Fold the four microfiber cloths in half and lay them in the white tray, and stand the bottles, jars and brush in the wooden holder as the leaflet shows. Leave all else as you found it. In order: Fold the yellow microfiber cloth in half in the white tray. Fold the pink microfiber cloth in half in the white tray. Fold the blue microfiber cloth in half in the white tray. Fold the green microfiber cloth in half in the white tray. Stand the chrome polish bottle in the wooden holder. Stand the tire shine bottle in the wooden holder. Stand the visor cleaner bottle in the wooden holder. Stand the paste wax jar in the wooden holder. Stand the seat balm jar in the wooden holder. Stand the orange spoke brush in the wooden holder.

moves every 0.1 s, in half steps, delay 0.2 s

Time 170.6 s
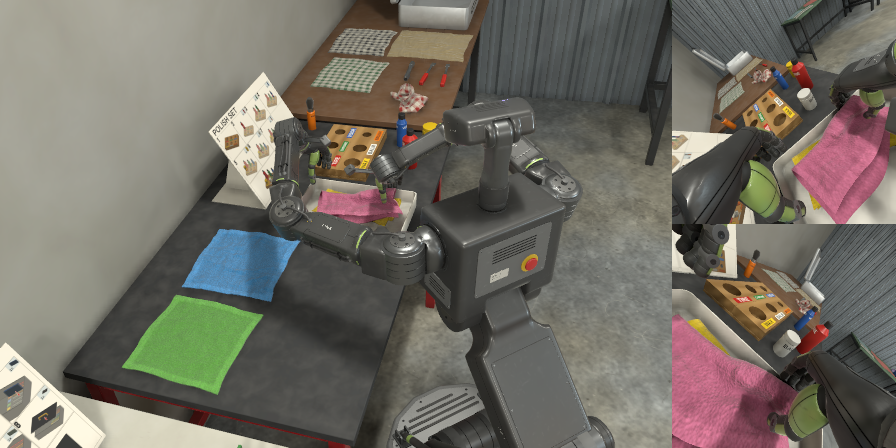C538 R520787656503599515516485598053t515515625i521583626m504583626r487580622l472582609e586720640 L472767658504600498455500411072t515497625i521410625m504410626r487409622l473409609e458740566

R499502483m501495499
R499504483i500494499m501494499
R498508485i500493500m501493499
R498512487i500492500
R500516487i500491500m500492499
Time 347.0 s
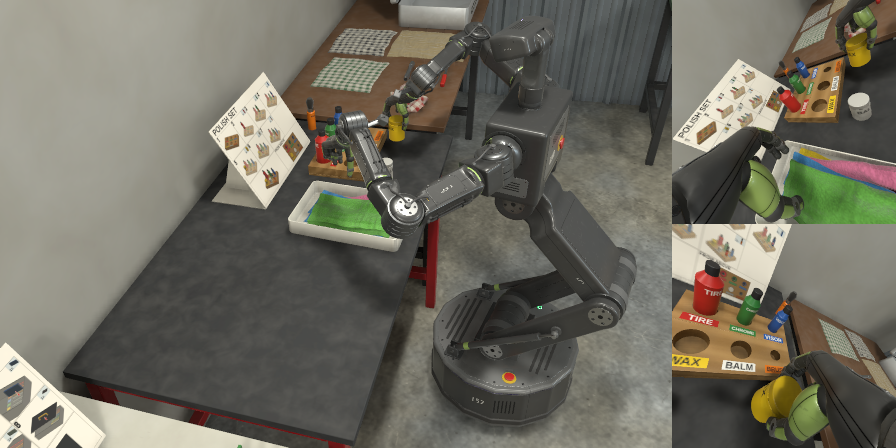C538 R530771732500600500433500574047t514513624i523576625m506576625r490542556l478542551e598716768 L489758650500600500545500411060t515491624i524416625m507415625r490460566l478461559e526740564

R438496463500496500500
R443498462
R444500462499498502500
R444500462499498502500
R444500462499496502500
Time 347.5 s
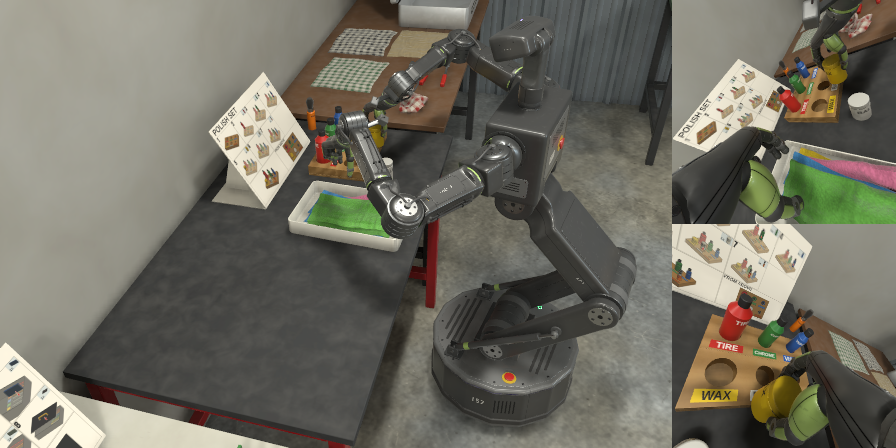C538 R512771722501600500431500572047t514513624i523576625m506576625r490542556l478542551e584717754 L489758650500600500545500411060t515491624i524416625m507415625r490460566l478461559e526740564

R450504464
R457508468
R466512475
R476516482
R487516488
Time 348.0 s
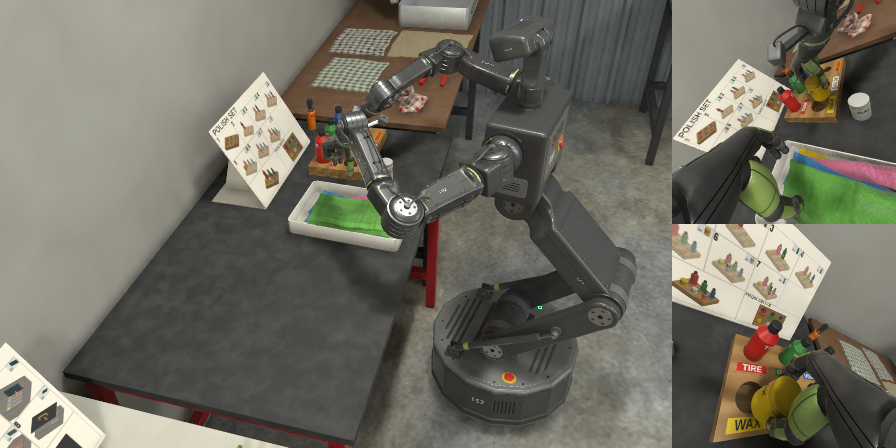C538 R498773712501600500429500571047t514513624i523576625m506576625r490542556l478542551e575720742 L489758650500600500545500411060t515491624i524415625m507415625r490460566l478461559e526740564

R495512494t502515498i500493499m499492498r500501499
R500506500
hold
R504498501
hold
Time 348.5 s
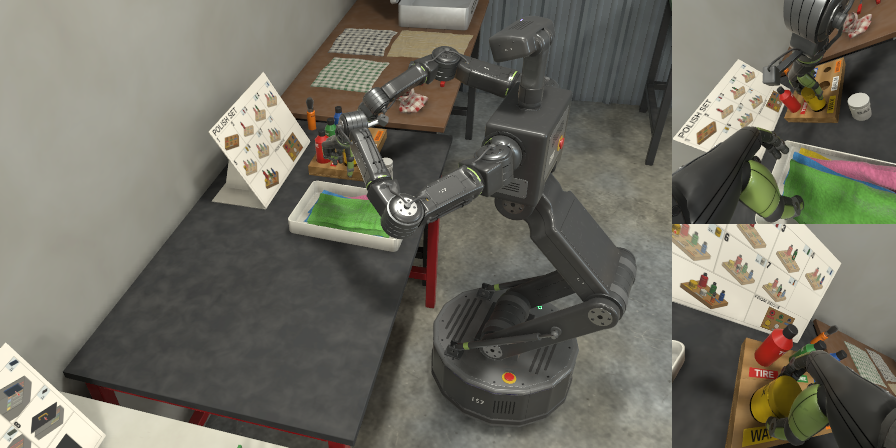C538 R494777710500600500429500571047t515513624i524576625m506576625r490543556l478542551e573722739 L489758650500600500545500411060t515491624i524415625m507415625r490460566l478461559e526740564

hold
R503498503
R503500505
R503504505
R503506505
R503508505
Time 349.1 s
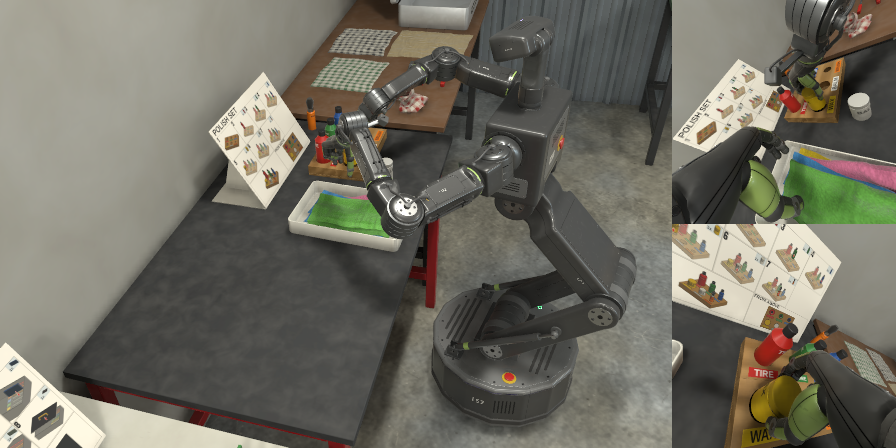C538 R494778710500600500429500571047t515513624i524576625m506576625r490543556l478542551e574722740 L489758650500600500545500411060t515491624i524416625m507415625r490460566l478461559e526740564

R503508503
R502508501
R502506499
R502506499t500515498
R504506501
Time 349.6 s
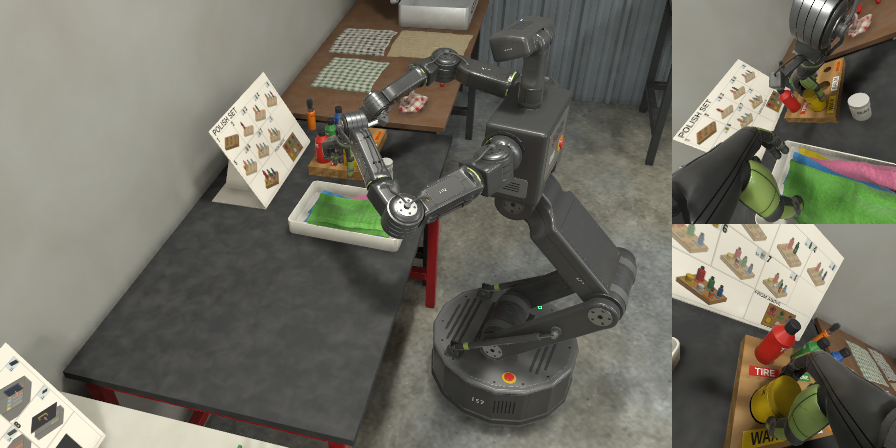C538 R494781711500600500429500571047t515513624i524576625m506576625r490543556l478542551e573724740 L489758650500600500545500411060t515491624i524416625m507415625r490460566l478461559e526740564

R504508501
R504508501
R502506501
R502506501
R504506501
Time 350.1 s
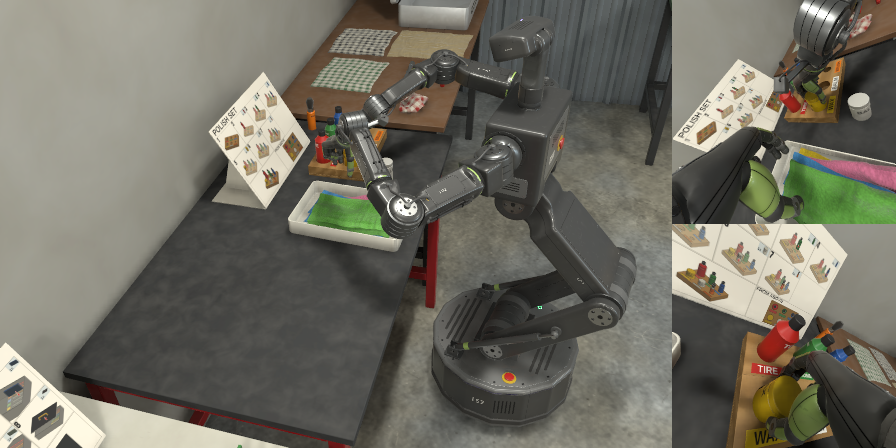C538 R494783711500600500429500571047t515513624i524576625m506576625r490543556l478542551e573725740 L489758650500600500545500411060t515491624i524415625m507415625r490460566l478461559e526740564

R504506501
R502504501
R502504501
R504502501
R504502501
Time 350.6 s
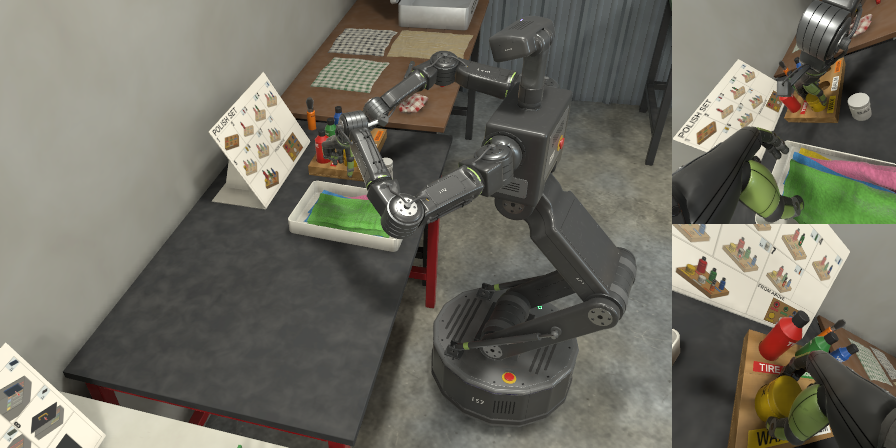C538 R494786711500600500429500571047t515513624i524576625m506576625r490543556l478542551e573726740 L489758650500600500545500411060t515491624i524416625m507415625r490460566l478461559e526740564

R502502501
R502502501
R504496501
hold
hold
hold
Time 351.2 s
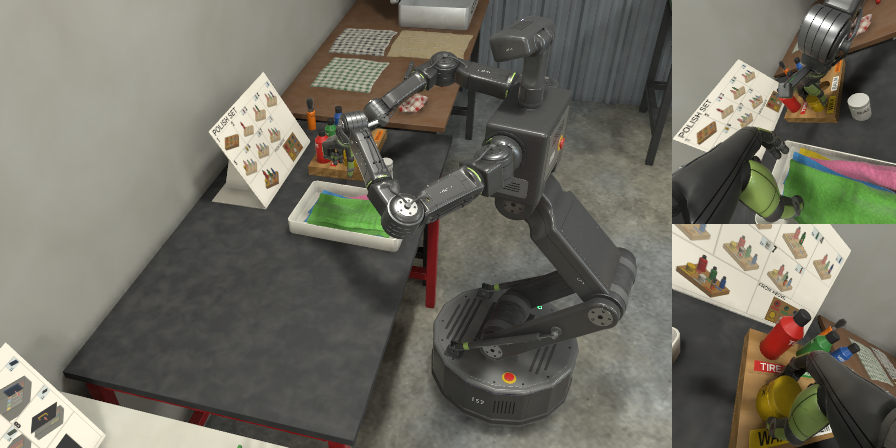C538 R495786711500600500429500571047t515513624i524576625m506576625r490543556l478542551e573727740 L489758650500600500545500411060t515491624i524416625m507415625r490460566l478461559e526740564

hold
R502498501
Rt500511499i499495499m501495498
Rt500503500i500498500m500498500
Rt500499500i500501500m500501500
Rt500497500i500504500m499503500
Rt500495500i500507500m500507500r500500501
Rt500489500i500514500m500514500r500497503l500499501
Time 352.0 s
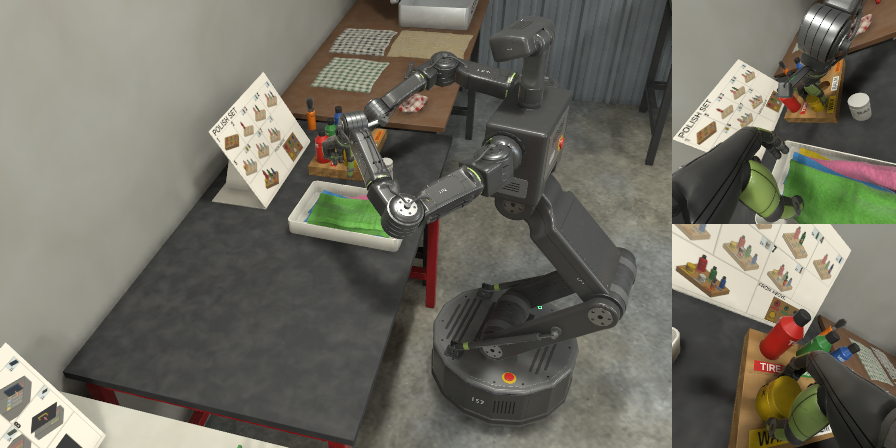C538 R494786711500600500429500571050t514511624i524576625m506577625r490543556l478542551e573727740 L489758650500600500545500411060t515491624i524415625m507415625r490460566l478461559e526740564

Rt500492500i500511500m501511500r500498506l500498505
Rt501496500r500499504l500499504
Rt501501500r500500507l501499506
hold
Rt500501500l501499504
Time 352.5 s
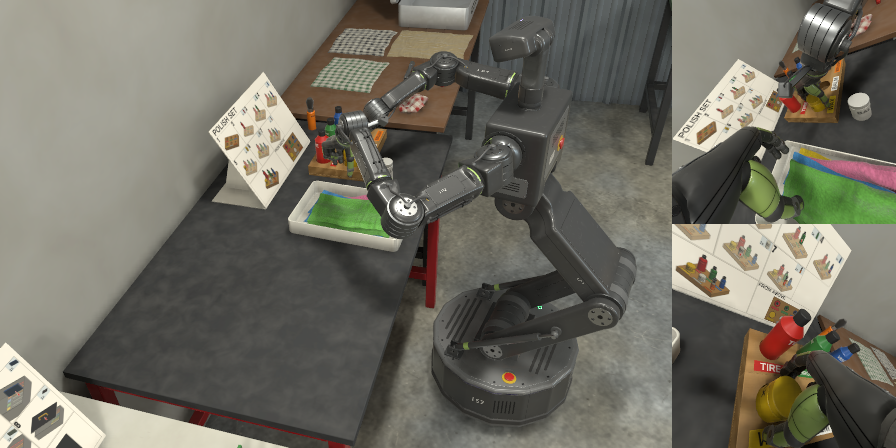C538 R494786711500600500429500571072t515503624i524590625m506590625r490541561l478540555e573727740 L489758650500600500545500411060t515491624i524416625m507415625r490460566l478461559e526740564

Rr500500502l500500502
hold
hold
R502490501
R504480501
R504468499
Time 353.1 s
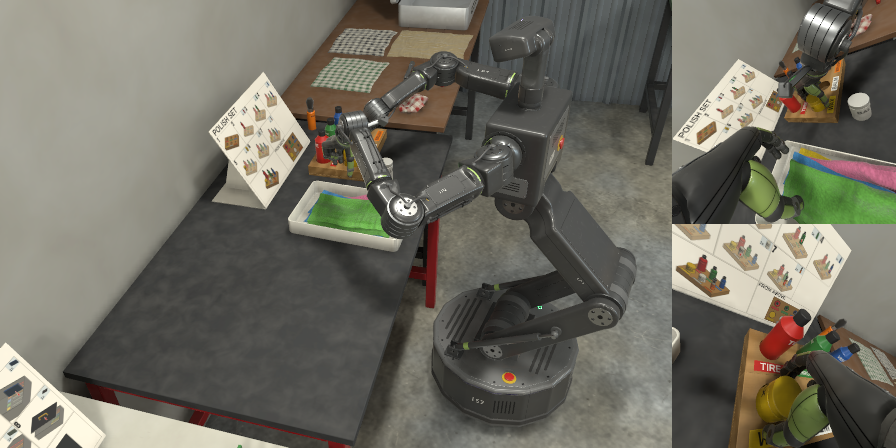C538 R494786711500600500429500571071t515504624i524590625m506590625r490540566l478539559e573726740 L489758650500600500545500411060t515491624i524416625m507415625r490460566l478461559e526740564

R506460500
R509456498
R516460494500498500500
R529470486
R544480480
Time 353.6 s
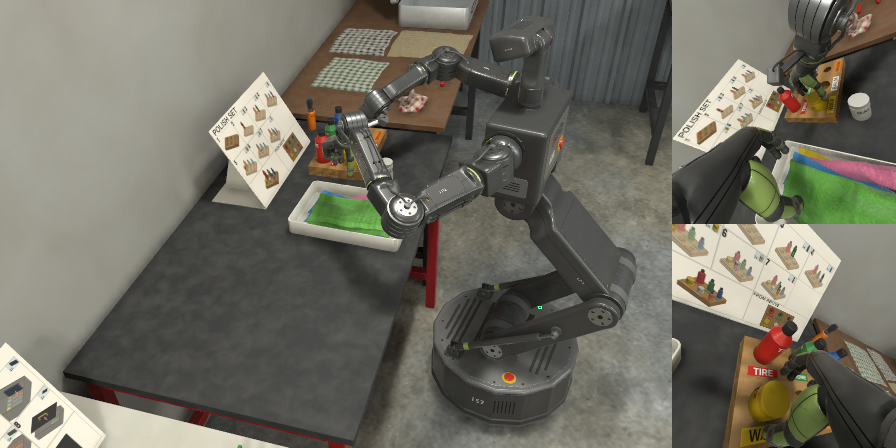C538 R496776710500600500429500570071t515504624i524590625m506590625r490540566l478539559e574721741 L489758650500600500545500411060t515491624i524416625m507415625r490460566l478461559e526740564

R551486476500498500500
R554490472
R556498473500498500500
R557504475
R557506475500498500500
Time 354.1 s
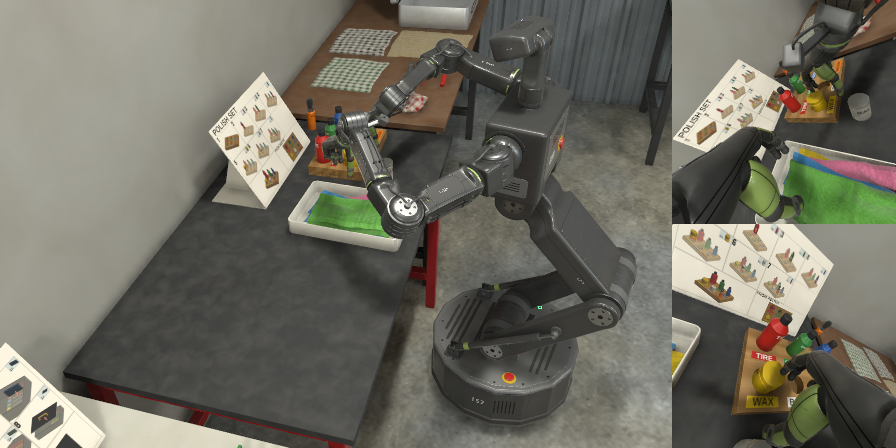C538 R509773703499600500428499569071t515504624i524590625m506590625r490540566l478539559e577717744 L489758650500600500545500411060t515491624i524416625m507415625r490460566l478461559e526740564

R553510476
R543518483
R531526488499498498500
R519532493
R509536498
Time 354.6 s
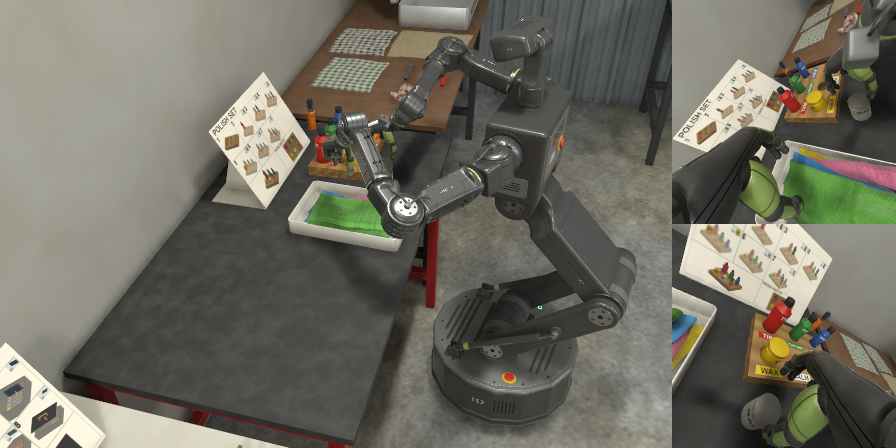C538 R521778698500600500427500568071t515504624i524590625m506590625r490540566l478539559e578717746 L489758650500600500545500411060t515491624i524416625m507415625r490460566l478461559e526740564

R504538499
R502536499
R502528501
R502518501
R504508501
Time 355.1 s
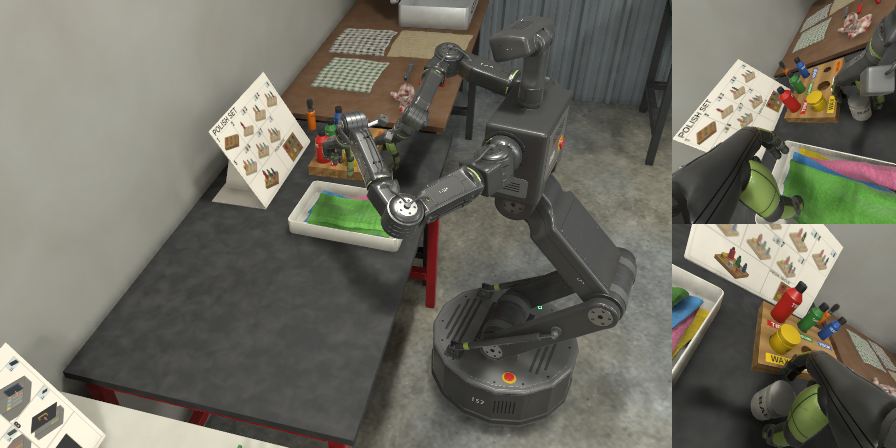C538 R522788697500600500427500568071t515504624i524590625m506590625r490540566l478539559e577723746 L489758650500600500545500411060t515491624i524415625m507415625r490460566l478461559e526740564

hold
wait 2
R501498498t500503500i499499500m500499500
R499498498t500507500i499497500m500497500r500500499l501500499
R501498498t500505500i500495500m500495500r500500501l501500500
Rt500505500i500495500m500495500r500500501
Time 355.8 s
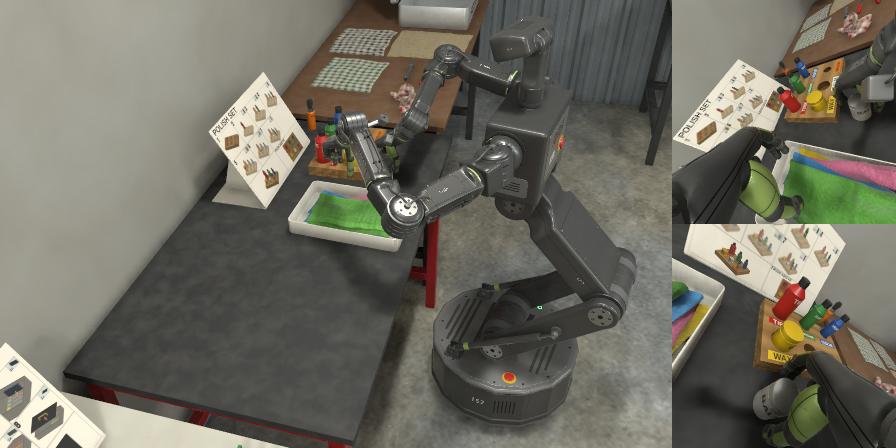C538 R522789697500600500427500568070t515505624i524590625m506590625r490540566l478539559e576723745 L489758650500600500545500411060t515491624i524416625m507415625r490460566l478461559e526740564

Rt500504500i500495500m500495500r500500501l500500501
Rt500504500i500495500m500495500
Rt500504500i500495500m500495500
Rt500504500i500495500m500495500
Rt500504500i500495500m500495500
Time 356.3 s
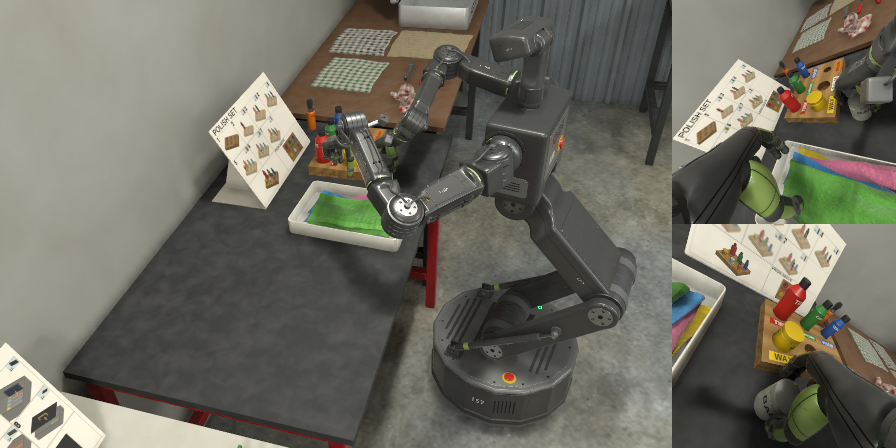C538 R521789697500600500427500568054t515512624i524582625m506582625r490540567l479539560e576723745 L489758650500600500545500411060t515491624i524416625m507415625r490460566l478461559e526740564

Rt500504500i500495500m500495500
Rt500504500i500495500m500495500
Rt500504500i500495500m500495500
Rt500499500i500495500m500500501
Rt500502500i500499500m500499500r500500499
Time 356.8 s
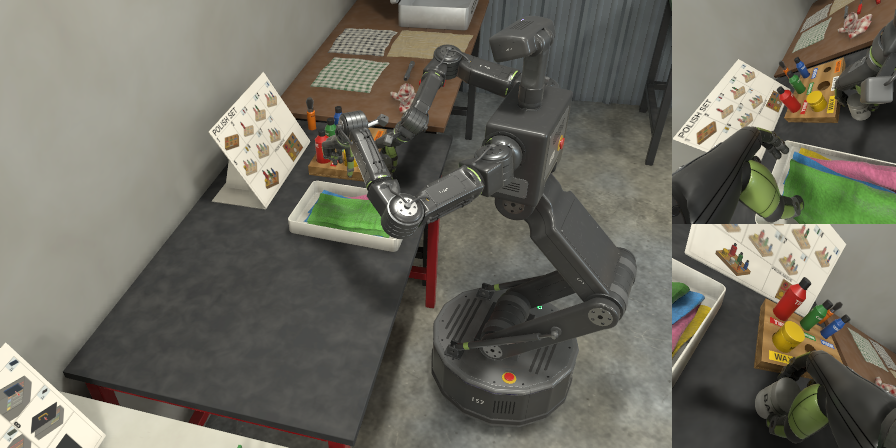C538 R521789697500600500427500568043t515517624i524575625m506575625r490540567l479539560e576723745 L489758650500600500545500411060t515491624i524416625m507415625r490460566l478461559e526740564

Rt500509499i500497499m500497499r500500498l500500499
Rt501515498i499496499m500494498r500500497l501500497
Rt501516498i499494499m500493498r500500497
Rt501515497i499492499m500492498r500500497
Rr500500497l501500498
Rr500500497l500500498
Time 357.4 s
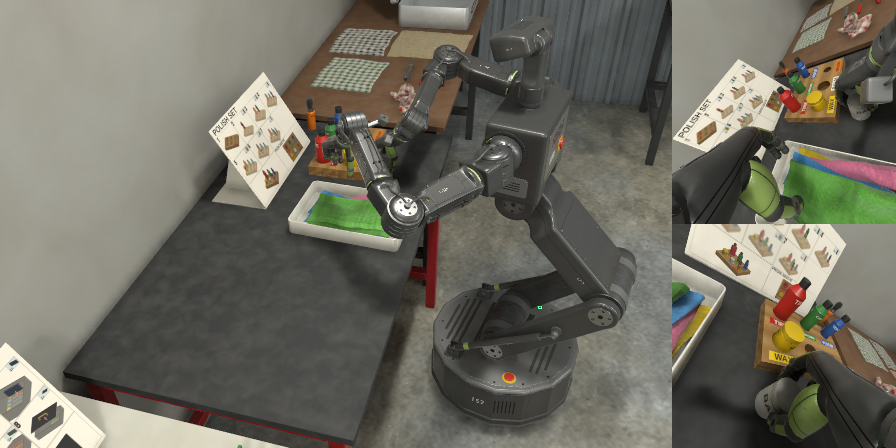C538 R521789697500600500427500568040t515518624i524573625m506574625r490540563l479539557e576723745 L489758650500600500545500411060t515491624i524415625m507415625r490460566l478461559e526740564

Rr500500497l500500498
Rr500500497l500500498
hold
Rr500501497l500501498
R502496501
R502488501
R504476501r500501499l500501499
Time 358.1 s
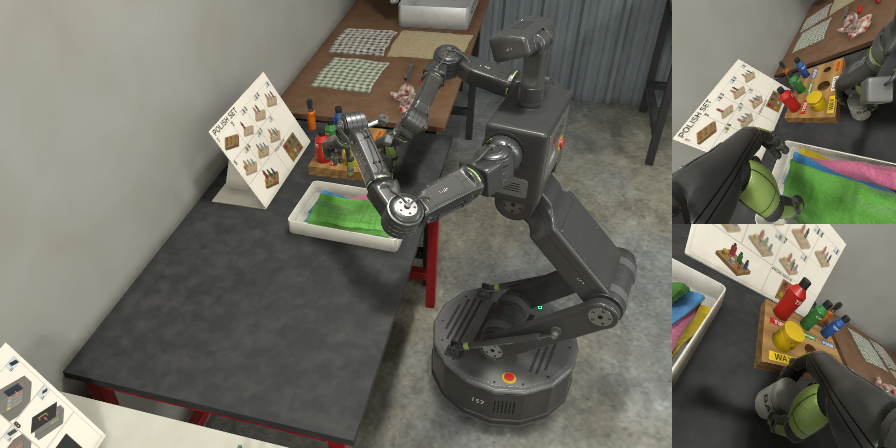C538 R521789697500600500427500568040t515518624i524573626m506574625r490541558l479540553e576723745 L489758650500600500545500411060t515491624i524416625m507415625r490460566l478461559e526740564

R505464506
R503454511
R501450523r499501499l500501499
R500452534
R498462543
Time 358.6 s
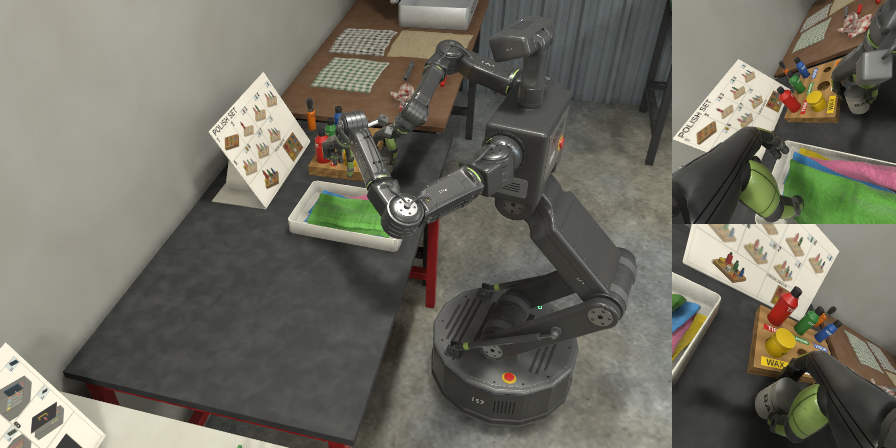C538 R521780699500600500427500568040t515518624i524573626m506574625r490542557l478541551e579718747 L489758650500600500545500411060t515491624i524415625m507415625r490460566l478461559e526740564

R493472552500498500500
R486482561499496502500
R481488563
R477492562502498501500
R470492558502498501500
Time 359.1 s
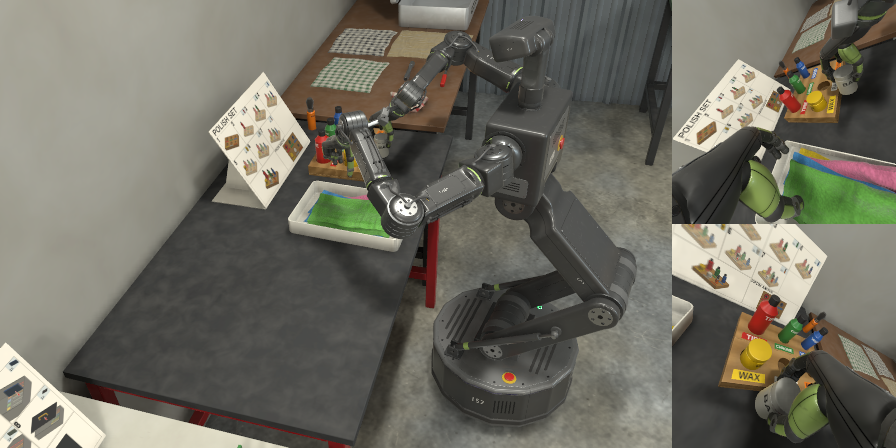C538 R518773714500600500425500567040t515518624i524573626m506574625r490542556l478542551e586716756 L489758650500600500545500411060t515491624i524416625m507415625r490460566l478461559e526740564

R463496554
R460498551
R459502546
R461504540
R468510530
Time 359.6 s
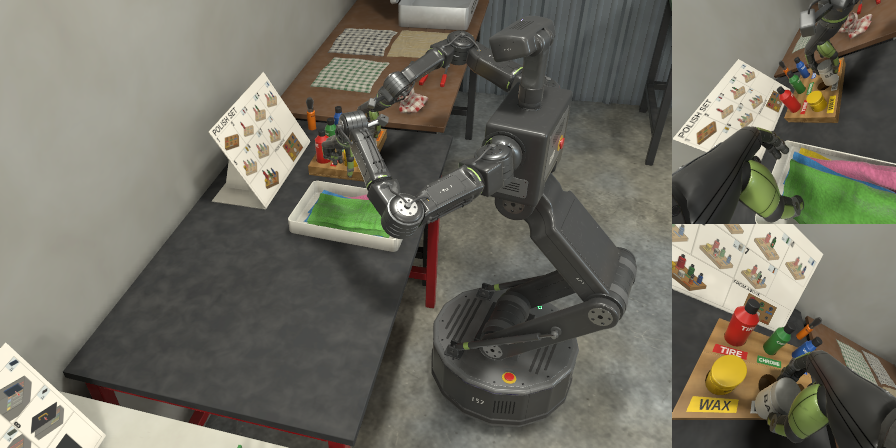C538 R508773728500600500425500566040t515518624i524573626m506574625r490542556l478542551e587718759 L489758650500600500545500411060t515491624i524416625m507415625r490460566l478461559e526740564

R475516520
R487516509
R497510503
R502504501
R504500501
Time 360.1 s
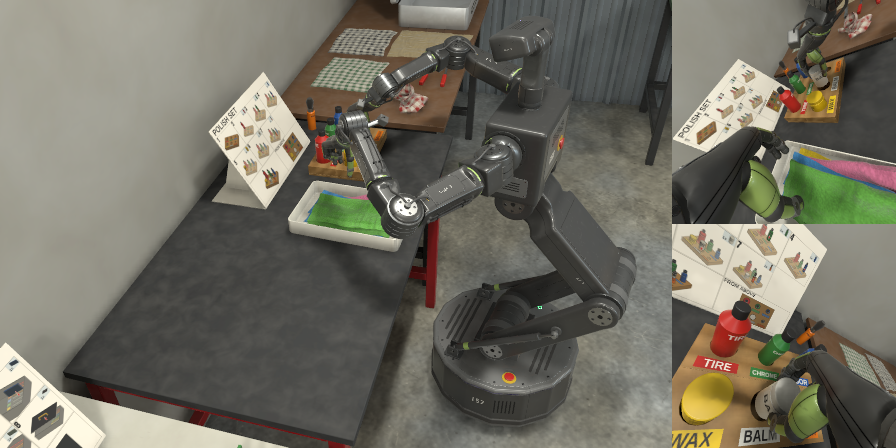C538 R501777733500600500425500566040t515518624i524573626m506574625r490542556l478542551e586722758 L489758650500600500545500411060t515491624i524415625m507415625r490460566l478461559e526740564

hold
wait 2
R504500501t502515497r500501500
R504502501
R504506501
R504508499
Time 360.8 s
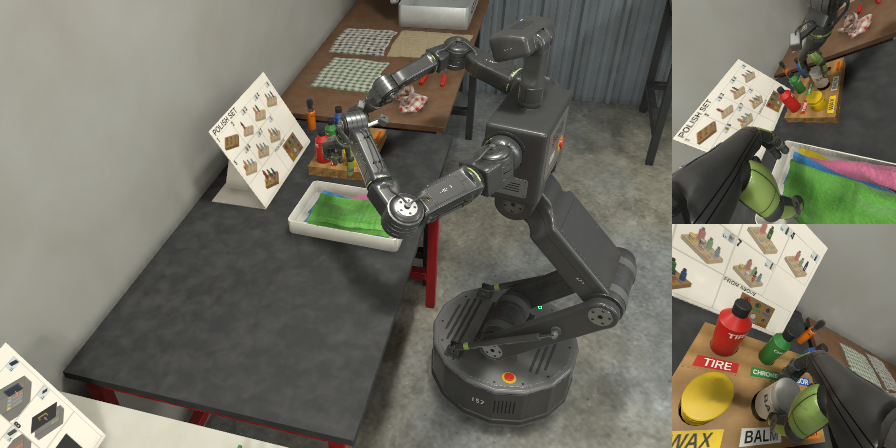C538 R502778733499600500425499566040t516518624i524573626m506574625r490543556l478542551e586722758 L489758650500600500545500411060t515491624i524416625m507415625r490460566l478461559e526740564

R504508499
R502506501
R502506501
R502508501
R504508501
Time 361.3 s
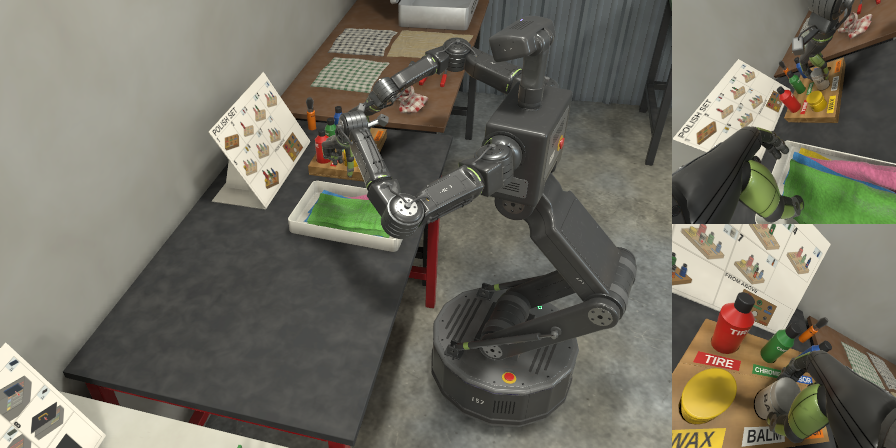C538 R502781733500600500425499566040t516518624i524573626m506574625r490543556l478542551e585723758 L489758650500600500545500411060t515491624i524416625m507415625r490460566l478461559e526740564

R504508501
R502508501
R502508501
R502506499
R504506499
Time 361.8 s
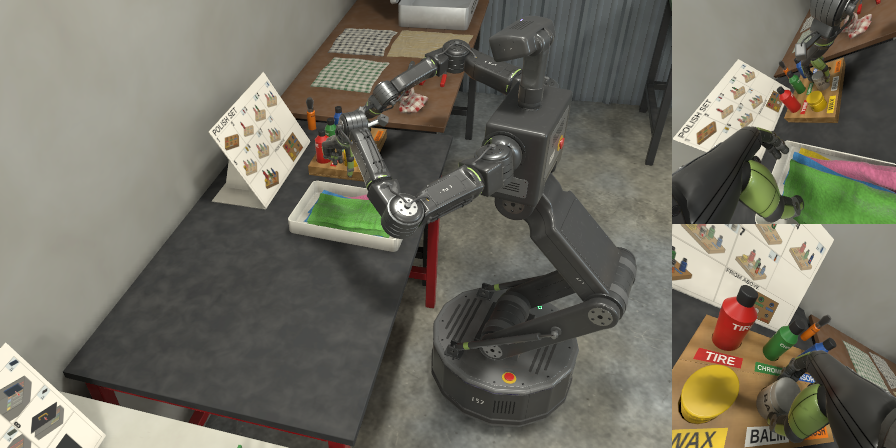C538 R502784733500600501425499566040t516518624i524573626m506574625r490543556l478542551e585725758 L489758650500600500545500411060t515491624i524415625m507415625r490460566l478461559e526740564

R504506501
R501504502
R502504501
R502504501
R504502501
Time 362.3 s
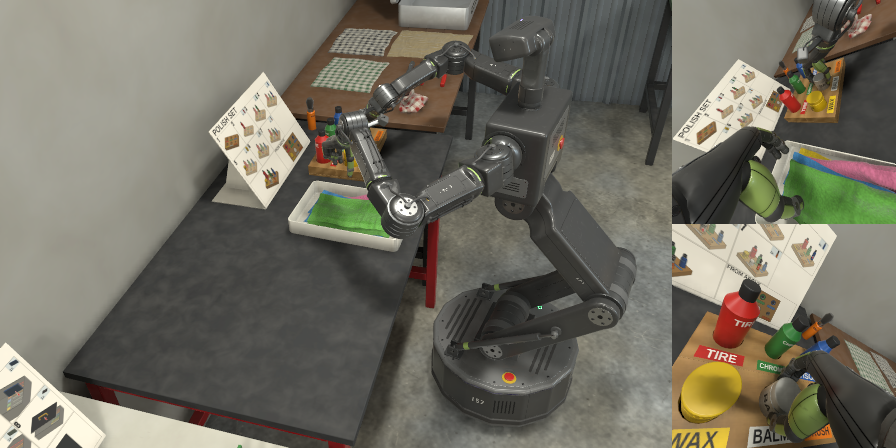C538 R502786733499600500425499566040t516518624i524573626m506574625r490543556l478542551e585726758 L489758650500600500545500411060t515491624i524416625m507415625r490460566l478461559e526740564

R504502501
R504504501
R502504501
R502502501
R502496501
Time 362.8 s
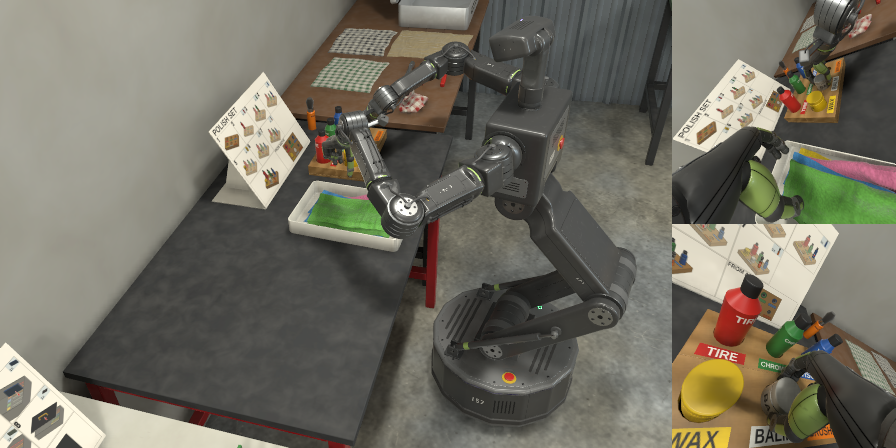C538 R502787733499600501425499566040t516518624i524573626m506574625r490543556l478542551e585727758 L489758650500600500545500411060t515491624i524416625m507415625r490460566l478461559e526740564

hold
R502498501
Rt500515497i499492498
hold
hold
Rt500508499i500496499m500496499
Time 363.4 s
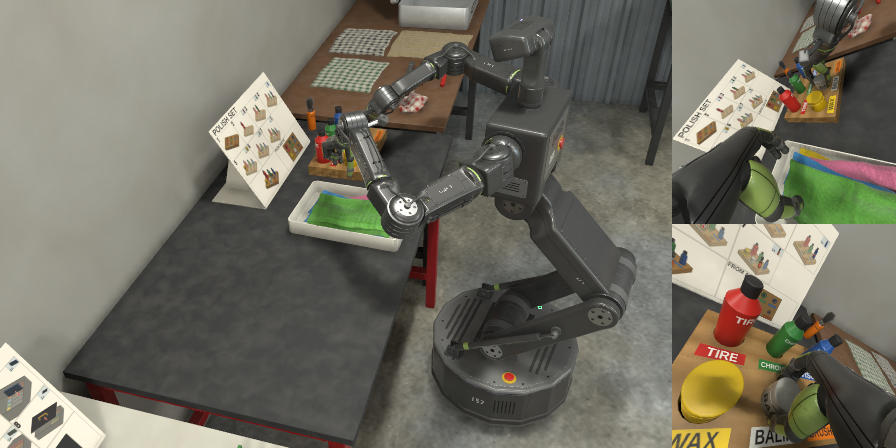C538 R502787733499600501425499566040t516518624i524573625m506574625r490543556l478542551e585727758 L489758650500600500545500411060t515491624i524416625m507415625r490460566l478461559e526740564

Rt501500500i500500501m500499500
Rt501498500i500502500m500502500
Rt501496500i500504500m500504500
Rt500490500i500512500m500512500r500499502l500499501
Rt500490500i500512500r500500504l501498505
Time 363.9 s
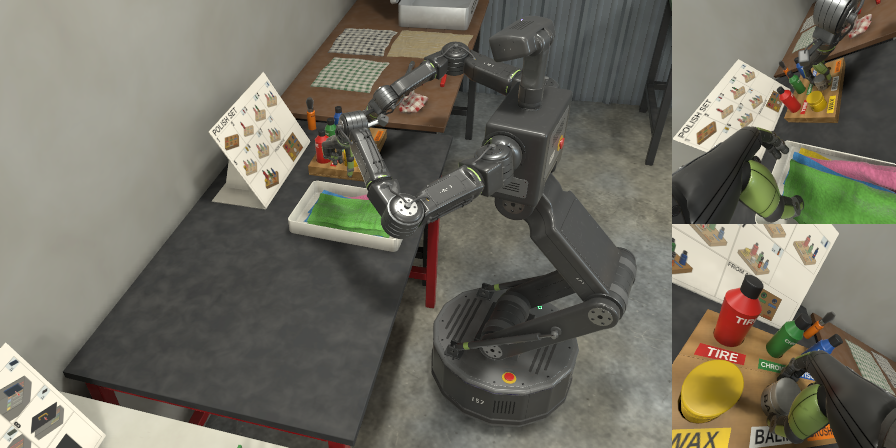C538 R502787733500600500425499566044t516516624i524574626m506575626r490543556l478542551e585727758 L489758650500600500545500411060t515491624i524415625m507415625r490460566l478461559e526740564

Rt499494500i500508500r500499504l500499503
Rm500502500r500498506l501498506
Rr500498505
Rt500501500r500499504
Rr500500502l500500502
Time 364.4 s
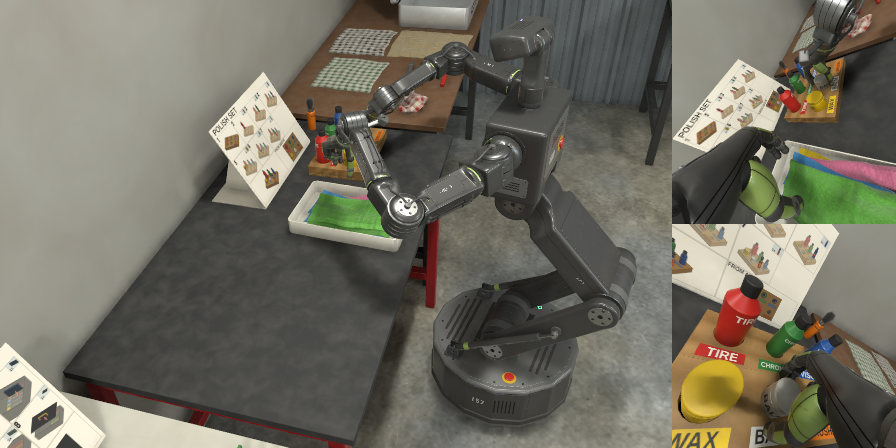C538 R502787733500600500425499566064t515507624i524586626m506586626r490541562l478540556e585727758 L489758650500600500545500411060t515491624i524416625m507415625r490460566l478461559e526740564

Rr500500502
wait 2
R504490499
R504480499
R504468501
R504458501
